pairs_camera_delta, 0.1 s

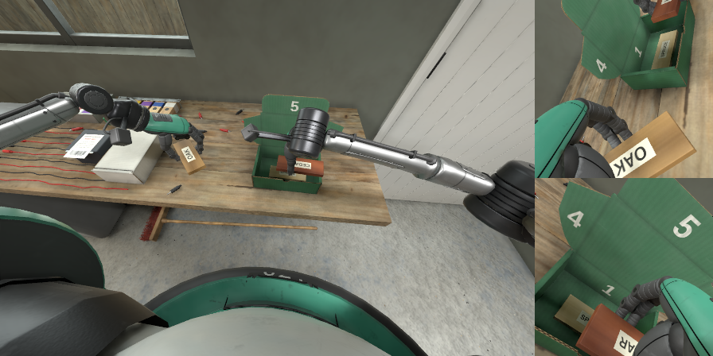R 67 -45 503, 1 57 82, 15 -81 56, 45, tips 15 15 124, 24 75 125, 6 74 125, -10 43 56, -22 41 51. L -229 -73 515, 0 56 83, -84 45 -30, 44, tips 14 -16 124, 24 -75 125, 6 -75 125, -10 -42 56, -22 -42 51. Base. Head 8 53. Camera 528, -1 -57 -82

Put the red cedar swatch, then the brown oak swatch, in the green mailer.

R: position x=-14 y=-26 z=+34 rotation rx=+0.1 ry=+0.2 rz=+0.3 grip=-14 thumb thumb_x=+1 thumb_y=+24 thumb_z=-5 index index_x=-1 index_y=-7 index_z=-1 middle middle_x=+0 middle_y=-16 middle_z=-5 ring ring_x=+0 ring_y=+0 ring_z=+0 little little_x=+1 little_y=+0 little_z=+1 | L: position x=+0 y=+0 z=+0 grip=-15 thumb thumb_x=+2 thumb_y=-24 thumb_z=-5 index index_x=-1 index_y=+10 index_z=-1 middle middle_x=+0 middle_y=+13 middle_z=-4 ring ring_x=+0 ring_y=+1 ring_z=+0 little little_x=+0 little_y=+0 little_z=+1 | base forward=+0 left=+0 turn_left=+0.0
